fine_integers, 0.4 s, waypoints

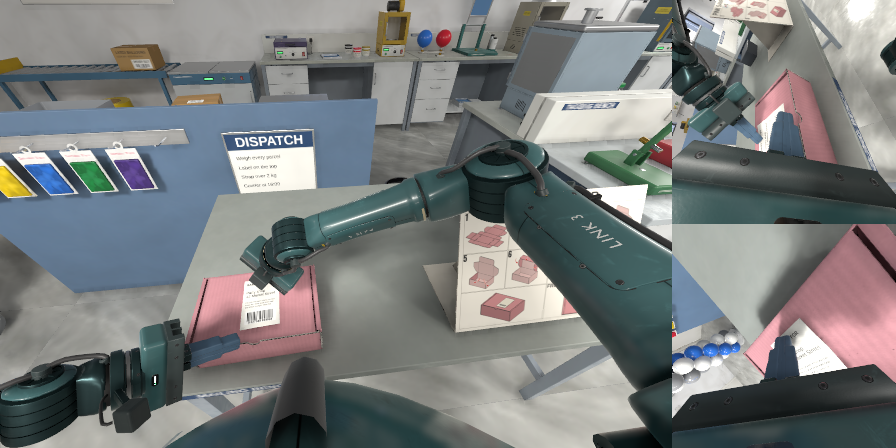R 455 123 898, 28 45 -85, -46 -71 -53, 0. L 309 148 929, 41 -81 -42, -44 23 -87, 0. Base. Head -6 42. Camera 112 -9 1360, 74 -8 -67, -11 -99 0
45473,12305,89780,-24935,7281,-2083,0,30925,14786,92864,-9599,23845,-16286,0,0,0,0,-1063,7341

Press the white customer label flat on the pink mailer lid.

45460,12210,89312,-25006,7337,-2037,12,30035,15048,92296,-8674,23559,-15444,30,2,2,2,-1060,7340
